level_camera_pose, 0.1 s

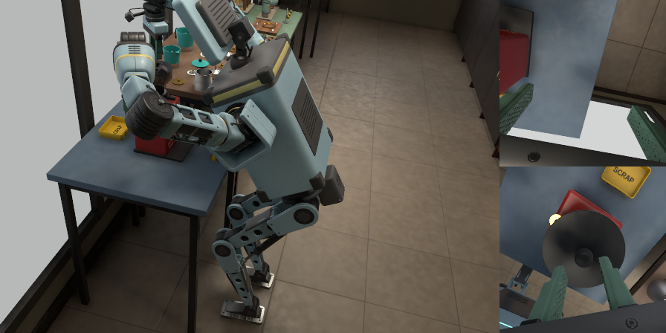R -266 684 1552, 0 100 0, -52 0 85, 38. L -290 763 1311, 0 100 -1, -24 -1 -97, 110. Base. Camera 1837, 5 59 80, 100 -9 0
R433671638500600500448500585038 L428691578500600499476499403110 B500500500

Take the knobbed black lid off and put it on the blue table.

R433672638500600500448500585038
